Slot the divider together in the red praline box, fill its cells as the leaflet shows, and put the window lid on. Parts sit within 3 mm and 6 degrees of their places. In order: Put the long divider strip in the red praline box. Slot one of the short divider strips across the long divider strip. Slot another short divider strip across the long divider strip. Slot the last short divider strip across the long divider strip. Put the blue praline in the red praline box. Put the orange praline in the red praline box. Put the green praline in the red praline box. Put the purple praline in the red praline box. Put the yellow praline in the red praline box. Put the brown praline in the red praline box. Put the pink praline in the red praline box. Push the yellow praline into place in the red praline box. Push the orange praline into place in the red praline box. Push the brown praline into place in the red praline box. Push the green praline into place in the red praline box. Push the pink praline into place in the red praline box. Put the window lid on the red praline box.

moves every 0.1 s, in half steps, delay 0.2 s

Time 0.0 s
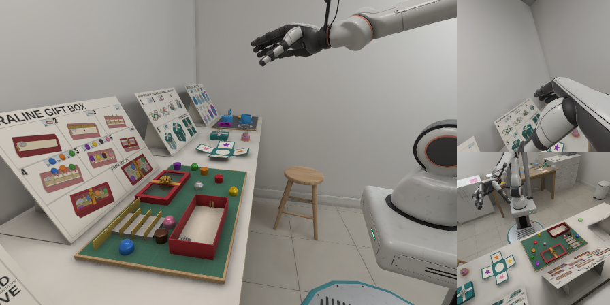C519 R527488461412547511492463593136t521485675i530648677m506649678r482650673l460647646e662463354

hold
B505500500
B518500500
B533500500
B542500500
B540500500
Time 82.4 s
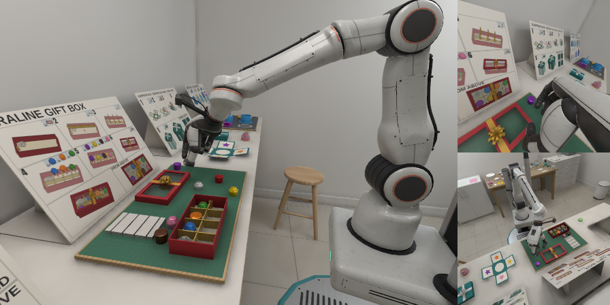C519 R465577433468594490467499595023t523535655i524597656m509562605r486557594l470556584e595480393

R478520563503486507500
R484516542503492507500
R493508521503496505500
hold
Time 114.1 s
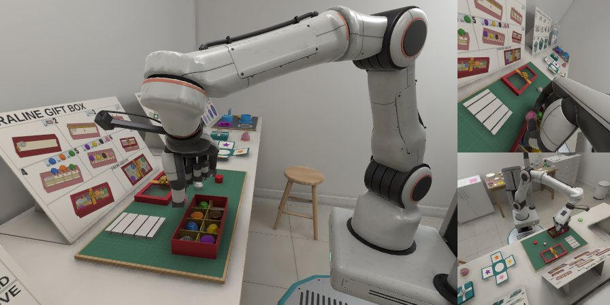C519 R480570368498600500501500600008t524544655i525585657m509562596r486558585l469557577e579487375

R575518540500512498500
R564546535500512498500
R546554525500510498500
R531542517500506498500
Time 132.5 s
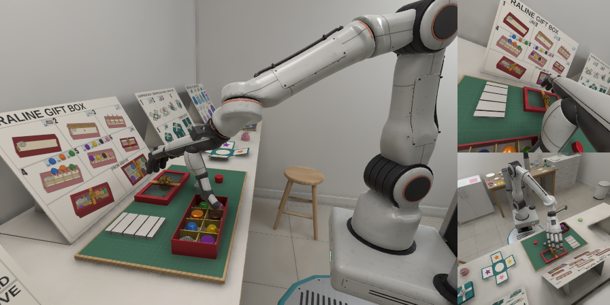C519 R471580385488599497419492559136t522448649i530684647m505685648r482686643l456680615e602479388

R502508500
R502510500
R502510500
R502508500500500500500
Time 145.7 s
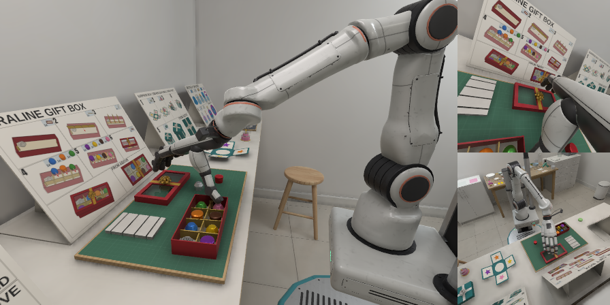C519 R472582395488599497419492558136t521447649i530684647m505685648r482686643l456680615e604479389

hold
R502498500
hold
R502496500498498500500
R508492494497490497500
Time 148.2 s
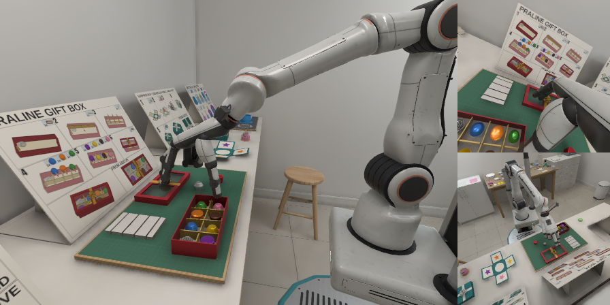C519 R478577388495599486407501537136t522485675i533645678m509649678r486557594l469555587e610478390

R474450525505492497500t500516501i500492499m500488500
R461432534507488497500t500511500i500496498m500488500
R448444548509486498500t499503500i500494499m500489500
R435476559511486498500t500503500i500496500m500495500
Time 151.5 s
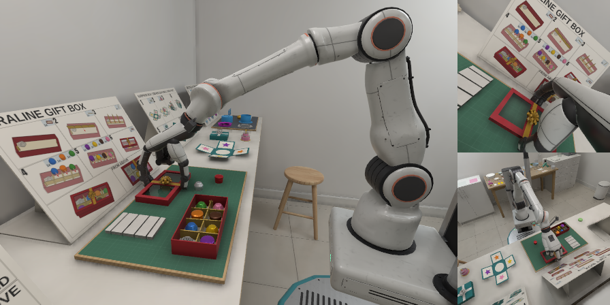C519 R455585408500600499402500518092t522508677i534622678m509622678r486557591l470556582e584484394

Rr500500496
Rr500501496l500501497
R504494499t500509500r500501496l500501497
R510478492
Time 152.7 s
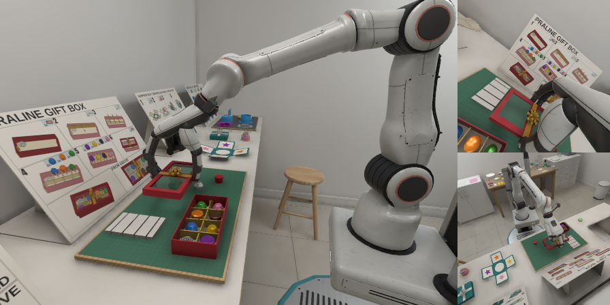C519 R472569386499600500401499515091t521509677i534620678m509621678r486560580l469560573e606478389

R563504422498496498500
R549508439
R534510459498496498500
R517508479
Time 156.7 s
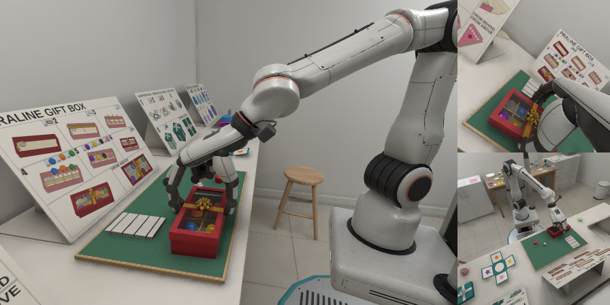C519 R489575363499600499401499512091t521508677i534620678m509620677r486560580l469560573e618478390

R502480500
hold
hold
hold
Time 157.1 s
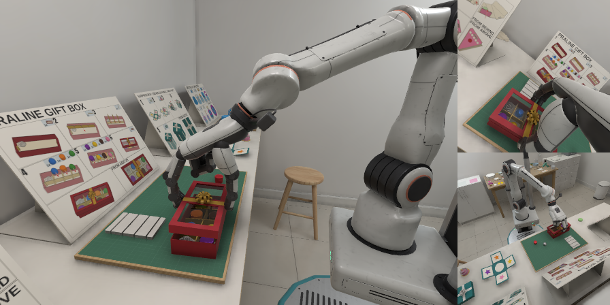C519 R490572363499600499401499512091t521508677i534620678m509620677r486560580l469560573e619478391

hold
R495494513
R490490524
R488492526498500498500
R491498523
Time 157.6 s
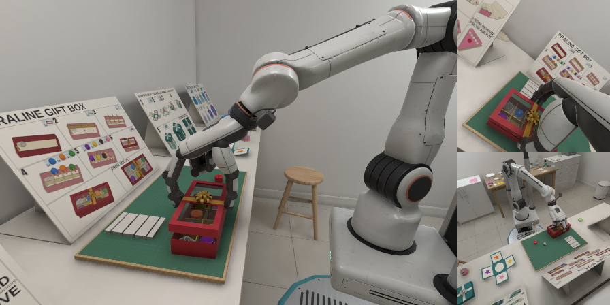C519 R488571365499600499401499511091t521508677i534620678m509620677r486560580l469560573e619478390

hold
R501498504
hold
hold
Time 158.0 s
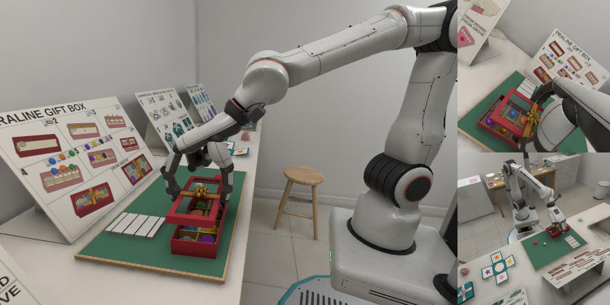C519 R487571368500600498401501511091t521508677i534620678m509620677r486560580l469560573e618478390

R510502484503500505500
R519506470506500508500
R521512470508500510500
R516514477506500508500
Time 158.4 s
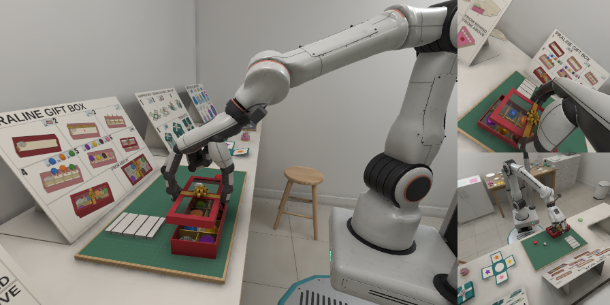C519 R489571365497600500401497511091t521508677i534620678m509620677r486560580l469560573e620478391

R509510488503500505500
hold
hold
hold
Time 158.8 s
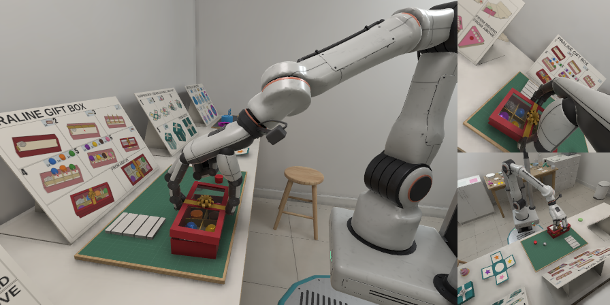C519 R490574362493600504401492512091t521508677i534620678m509620677r486560580l469560573e621478392

R502502500
R502506500
R500506502
R497504505
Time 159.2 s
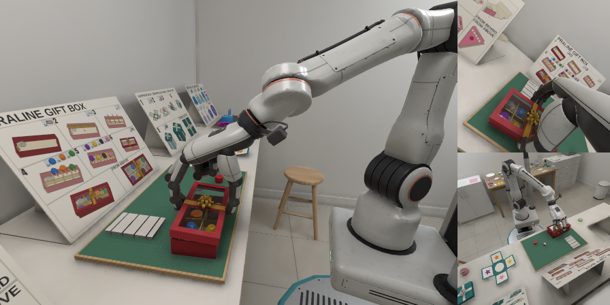C519 R491574362493600504401493511091t521508677i534620678m509620677r486560580l469560573e621478392

R496504507498500498500
R496504507497500495500
R494506507495500493500
R494508507495500493500
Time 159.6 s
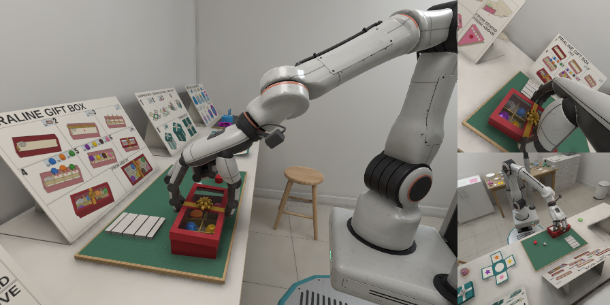C519 R490576363495600503401495511091t521508677i534620678m509620677r486560580l469560573e619478391

R497508505495500493500
R499508506497500495500
R499508504
R500508502498500500500
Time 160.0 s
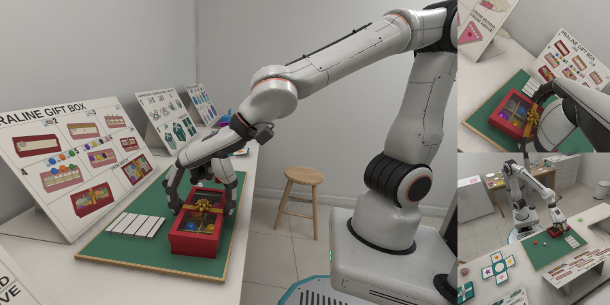C519 R489578363500600499401501511091t521508677i534620678m509620677r486560580l469560573e616478390

R502510500
R502510500
R502508500
hold
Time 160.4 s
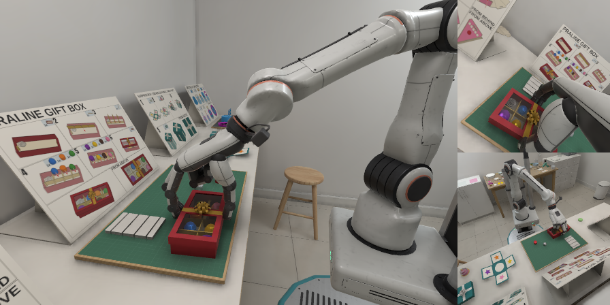C519 R489580363501600499401501511091t521508677i534620678m509620677r486560580l469560573e615478390

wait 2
Rt500507500i500497500m500497500r500501499
Rt500502500i500499500m500499500r500501500
Rt500499500i500501500m500501500r500499500
Rt500499500i500501500m500501500r500499500
Rt500499500i500502500m500502500
Rt500498500i500502500m500502500
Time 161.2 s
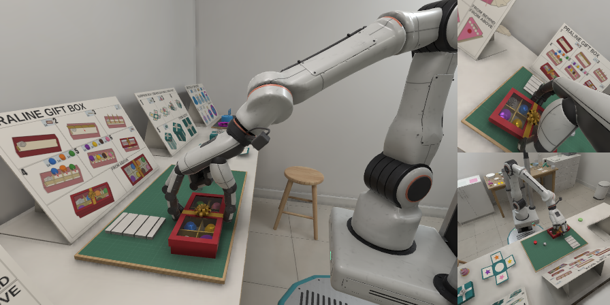C519 R489581363501600499401501511095t521506676i534622678m509622678r486559580l469560573e615478390

Rt500494500i500507500m500507500r500500502l500499502
Rt500496500i500507500r500497504l500500504
Rt500499500r500498508l500499505
R502498502l501497508
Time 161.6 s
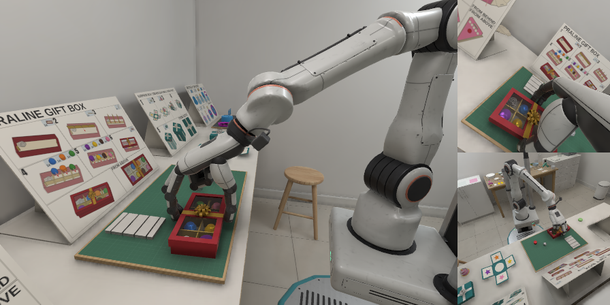C519 R489581363501600499401501511103t521502677i534627678m509627678r486559581l468559574e615478390

R502494502r500500504l502496505
R502478502t500501500r500500503l501498504
R500456502t500498500i499503500m500503500r500500503l501500503
R500438502t500492500i499508500m500509500r500500503
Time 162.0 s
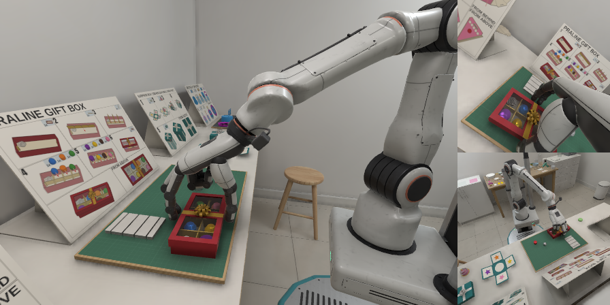C519 R489580363501600499401501511106t521502676i534630678m509629678r486557588l470556582e616478390

R502430500i500508500r500500503
R500420500r500500503l500500501
R500416502
R500432502
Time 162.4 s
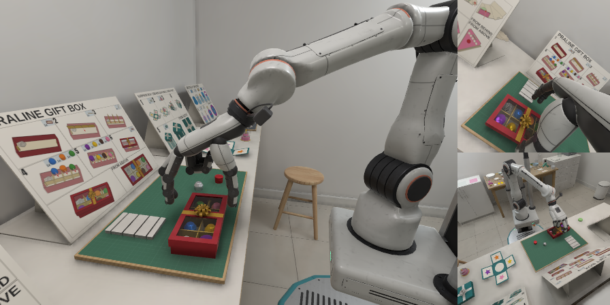C519 R489566363500600499401501511121t521495676i534638678m509637678r486557592l470556584e620478391

R502454500
R502476500
hold
R500498502
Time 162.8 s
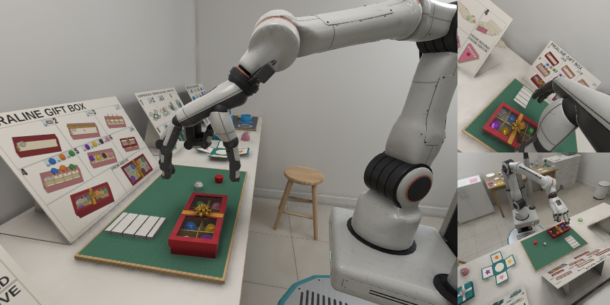C519 R489553363501600498401501511123t521494676i534638678m509638678r486557594l470556585e622478391

hold
hold
hold
hold
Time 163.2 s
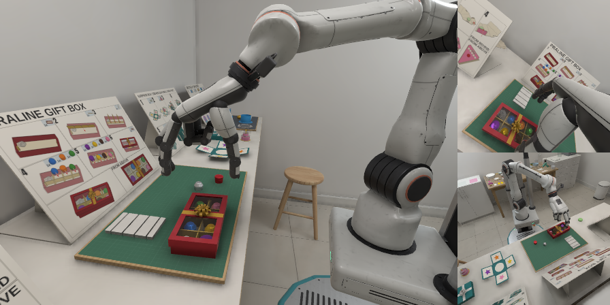C519 R489553363501600498401501511123t521494676i534638678m509638678r486557594l470556585e621478391

hold
hold
hold
hold
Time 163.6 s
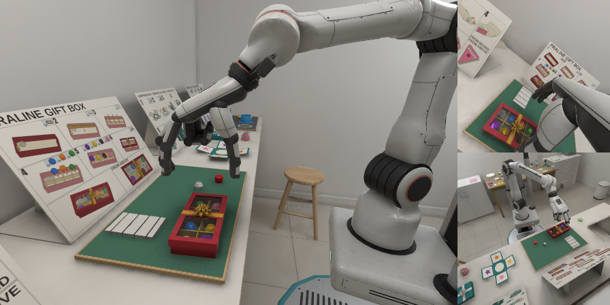C519 R489553363501600499401501511123t521494676i534638678m509638678r486557594l470556585e621478391

hold
hold
hold
hold
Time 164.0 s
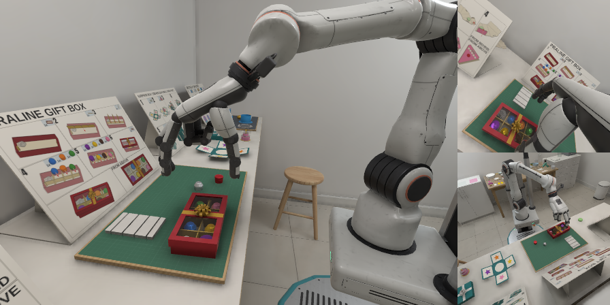C519 R489553363501600499401501511123t521494676i534638678m509638678r486557594l470556585e621478391

done
